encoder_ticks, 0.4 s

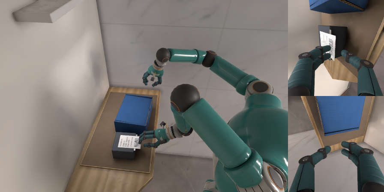R joints 92 58 -57 88 74 -97 35, 593 -234 219, 33 -11 -94, 92 23 30, 26, tips 0 -22 146, 12 21 147, -12 22 147. L joints 137 16 -133 120 -120 69 -19, 481 87 92, 76 30 -57, -54 -21 -82, 26, tips 0 22 146, 12 -21 146, -12 -21 146. Torso joints 470. Base. Camera 223 608 901, 34 -68 -65, -90 -44 0
3099,2709,1404,3053,2891,948,2448,26,0,-22,146,12,21,147,-12,22,147,3609,2228,529,3414,683,2838,1836,26,0,22,146,12,-21,146,-12,-21,146,470,0,0,2048

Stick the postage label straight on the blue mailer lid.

3100,2710,1405,3054,2892,947,2449,26,0,-22,145,12,21,147,-12,21,146,3560,2277,548,3390,645,2868,1788,26,0,22,146,12,-21,146,-12,-21,146,470,0,0,2048
